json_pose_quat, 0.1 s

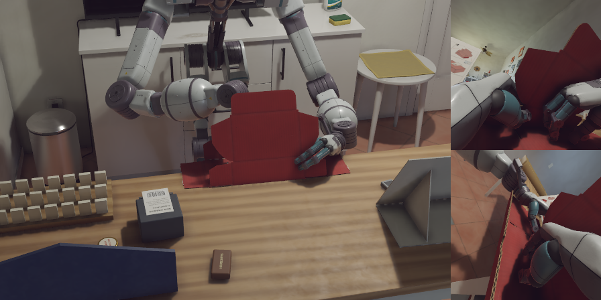R 759 14 805, 40 -11 -91, 40 91 7, 36, tips 20 30 153, 30 88 155, 6 87 154. L 811 113 829, 28 -89 -35, -80 -2 -60, 0, tips 22 -50 153, 29 -68 155, 5 -66 154. Base. Camera 2343 -413 1902, -83 15 -54, 18 98 0
{"right": {"position": [0.759, 0.014, 0.805], "rotation": [0.211, 0.209, 0.955, -0.010], "gripper": 0.036, "thumb": [0.020, 0.030, 0.153], "index": [0.030, 0.088, 0.155], "middle": [0.006, 0.087, 0.154]}, "left": {"position": [0.811, 0.113, 0.829], "rotation": [0.160, 0.457, -0.683, 0.548], "gripper": 0.000, "thumb": [0.022, -0.050, 0.153], "index": [0.029, -0.068, 0.155], "middle": [0.005, -0.066, 0.154]}, "base": [0.000, 0.000, 0.000]}

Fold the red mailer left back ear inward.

{"right": {"position": [0.763, 0.012, 0.790], "rotation": [0.210, 0.207, 0.955, -0.004], "gripper": 0.043, "thumb": [0.024, 0.025, 0.154], "index": [0.030, 0.091, 0.155], "middle": [0.007, 0.087, 0.155]}, "left": {"position": [0.820, 0.111, 0.832], "rotation": [0.231, 0.504, -0.664, 0.502], "thumb": [0.023, -0.049, 0.153], "index": [0.030, -0.068, 0.155], "middle": [0.005, -0.067, 0.154]}}
